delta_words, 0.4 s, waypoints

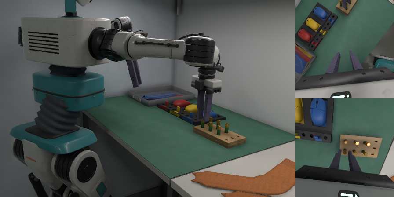R 238 406 1166, 0 100 0, 51 0 -86, 28. L -39 298 1289, 25 97 -7, -25 -1 -97, 39. Base. Camera 474, 1 27 96, 100 -2 0

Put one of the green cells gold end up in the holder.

R down 11 near 1 tipaway 0 L right 0 B500500500
